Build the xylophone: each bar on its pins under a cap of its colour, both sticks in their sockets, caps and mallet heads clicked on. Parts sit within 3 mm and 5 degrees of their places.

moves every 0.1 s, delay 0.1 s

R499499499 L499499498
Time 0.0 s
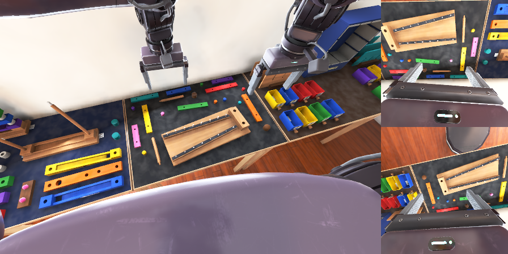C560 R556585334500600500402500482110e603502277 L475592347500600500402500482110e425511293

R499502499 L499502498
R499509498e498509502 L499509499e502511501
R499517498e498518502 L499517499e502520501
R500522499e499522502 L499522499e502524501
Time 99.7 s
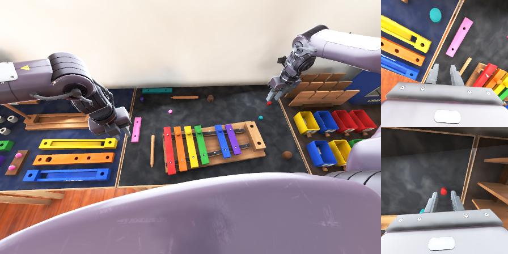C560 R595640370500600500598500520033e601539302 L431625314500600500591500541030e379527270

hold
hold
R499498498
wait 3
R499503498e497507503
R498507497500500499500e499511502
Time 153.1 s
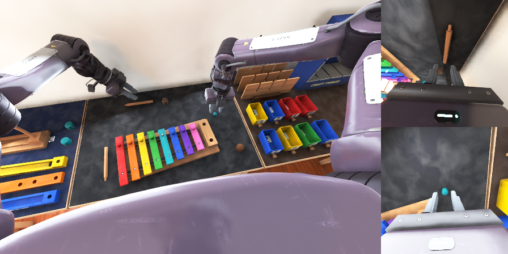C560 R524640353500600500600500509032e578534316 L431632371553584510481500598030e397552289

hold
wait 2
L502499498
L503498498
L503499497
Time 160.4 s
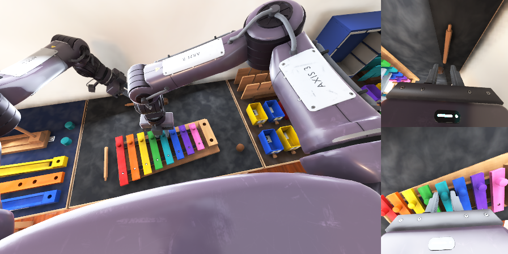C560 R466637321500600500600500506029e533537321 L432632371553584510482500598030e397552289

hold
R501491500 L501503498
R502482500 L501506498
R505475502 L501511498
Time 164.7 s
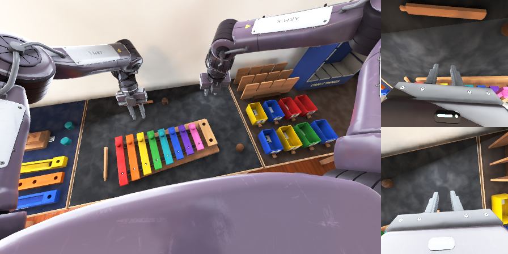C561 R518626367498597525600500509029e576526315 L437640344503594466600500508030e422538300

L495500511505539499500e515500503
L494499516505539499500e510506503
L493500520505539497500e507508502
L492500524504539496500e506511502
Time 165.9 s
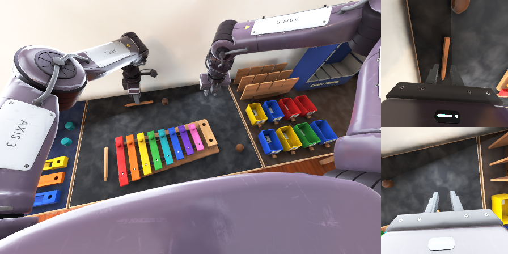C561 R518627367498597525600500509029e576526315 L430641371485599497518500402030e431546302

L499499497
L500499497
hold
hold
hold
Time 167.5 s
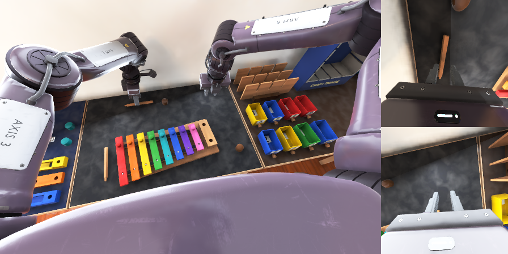C561 R518627367498597525600500509029e576526315 L430641368484599495527500404030e429545302

L503499467498466504500
L504499465497462504500
L505499467496461504500e497503500
Re496499501 L504499471496461503500e500497499
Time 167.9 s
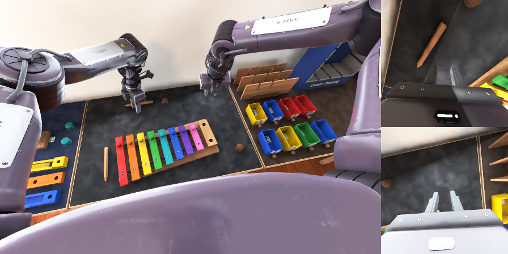C560 R518626367498597525600500509029e576526315 L432641355484597484572500430030e423544301

L504498474495461503500e501496501
L504498478495460502500e501499500
L504500482495460501500e498502499
L502499488495461500500e496504499
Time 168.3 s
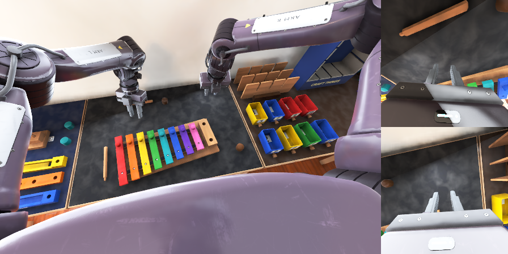C561 R518626367498597525600500509029e576525315 L434640345495595470599500483030e421541300

L502500492494461499500e497509498
L502499499495461498500e494509498
L501498505495461498500e494509499
L500498509495461498500e494511498
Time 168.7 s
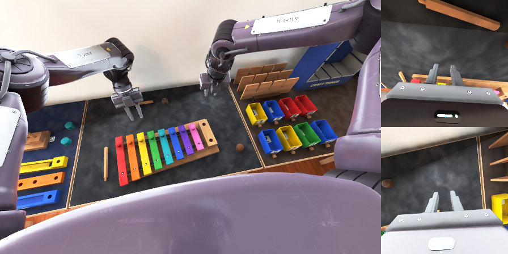C560 R518626367498597525600500509029e576525315 L435640344517592465591499542030e417543299

L499499514496461497500e490512497
L498499520497461496500e490514496
L497499524497461495500
L496499528498461495500
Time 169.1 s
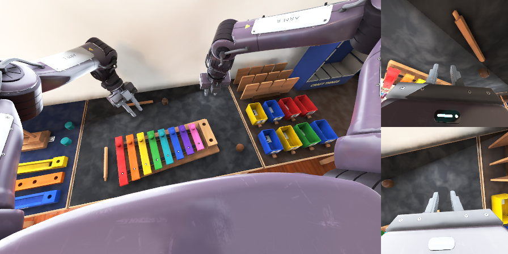C560 R518626367498597525600500509029e576525315 L434640353540589476551500586030e411547297

L495499530499461496500
L495498529500464496500
L495498526500469496500
L496499517500479497500
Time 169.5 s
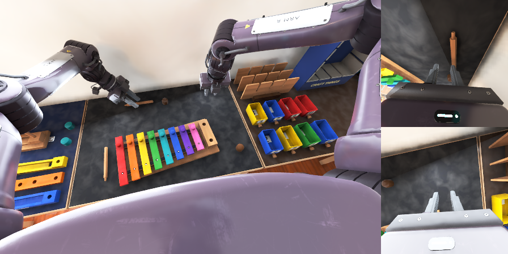C560 R518626367498597525600500509029e576525315 L432640368553585504492501600030e403556292

L499499509501489498500
hold
hold
hold
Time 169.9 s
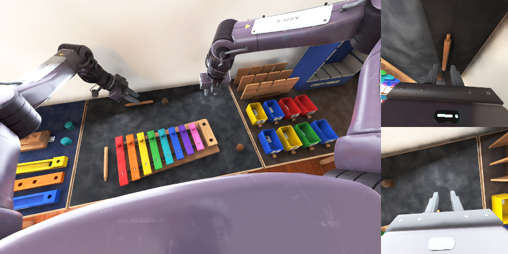C560 R518626367498597525600500509029e576525315 L431640371553584510482500598030e401558291

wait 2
L500499498
hold
L501498497
L502498495500502501500
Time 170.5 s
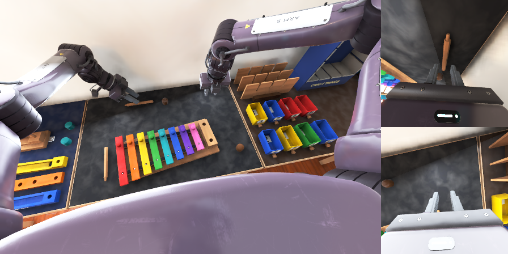C560 R518626367498597525600500509029e576525315 L431640371553584510482500598030e402558291

L503499489500509501500
L505499481500517502500
L507499473500526504500
L508500466500534505500
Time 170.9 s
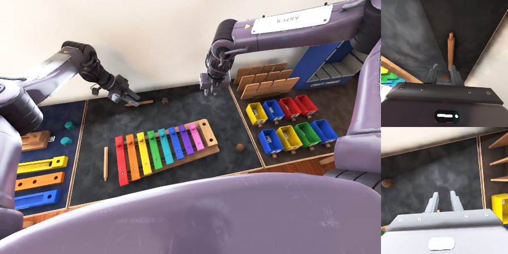C560 R518626367498597525600500509029e576525315 L432640366552585500501500600030e404556293

L508499464501538505500
L507499466502539505500
L505500469503539505500
L503500473503539504500
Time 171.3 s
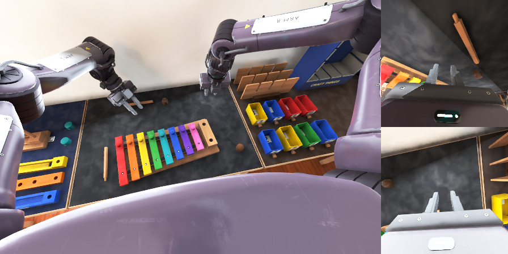C561 R518626367498597525600500509029e576525315 L435640352537589475556500583030e411549297

L502500478503539503500
L502500484504539503500
L500500490505539503500
L499500495505538502500
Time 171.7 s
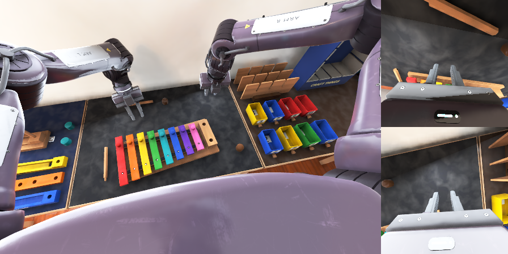C561 R518626367498597525600500509029e576525315 L436640344511593465596500529030e419539299

L498500501505538501500e518495505
L497499506505539500500
L496500512505539499500e515501503
L496500516505539498500e510507503
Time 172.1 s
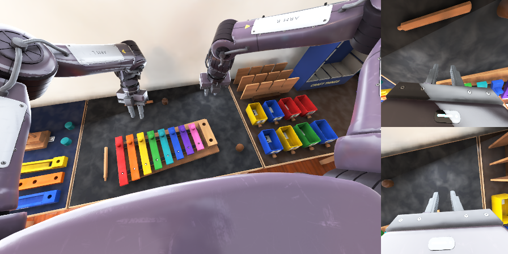C560 R518626367498597525600500509029e576525315 L435640346493595470597500478030e424536300

L496500520505539497500e510510502
L495500524504539497500e508510503
L494500528504539496500e508514502
L495499530503539496500e510515503
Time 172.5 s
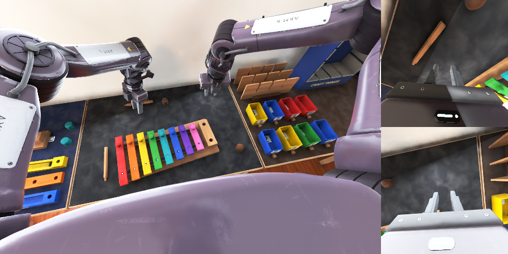C560 R518626367498597525600500509029e576525315 L433640359483598486562500422030e428540301

L495499528503536496500e510515502
L496499525502531496500e513518502
L496499516501521497500e512517502
L499500507501511499500
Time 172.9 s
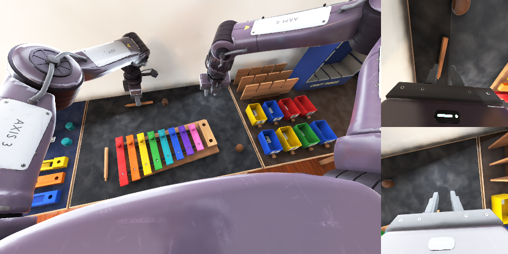C561 R518627367498597525600500509029e576526315 L431641370485599496521499402030e431546302

L499498502501504500500
hold
hold
hold
hold
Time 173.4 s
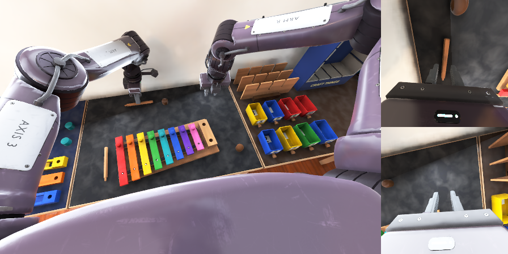C561 R518626367498597525600500509029e576525315 L431641371485599497518500402030e432546302

hold
L499499495500498500500
L500499489500491501500
L501499482499483502500
L502499473499474503500
L503500466498466504500
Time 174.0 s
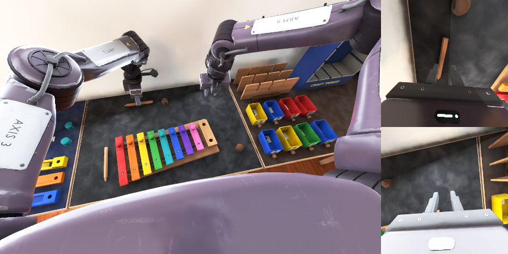C561 R518626367498597525600500509029e576525315 L431641368484599495531500405030e430545302

L502499465497462504500
L503499467496461503500e496500499
L503499470496460503500e499494499
L503498474495461503500e502494501
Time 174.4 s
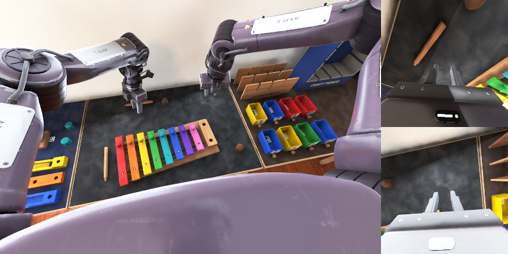C560 R518626367498597525600500509029e576525315 L433641354485597481576500436030e424544301

L503498478495461502500e500498500
L503499483495461501500e498501500
L502500488495460500500e496505498
L502499493495461499500e494507498
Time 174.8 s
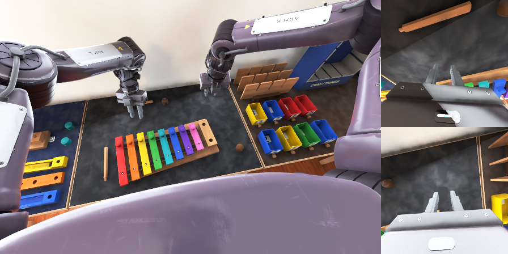C560 R518626367498597525600500509029e576525315 L434640345497595468600500490030e421542300

L501499498494461499500e496508500
L500499504495461498500
L499499510496461497500e490513497
L498498514496461497500e492513497
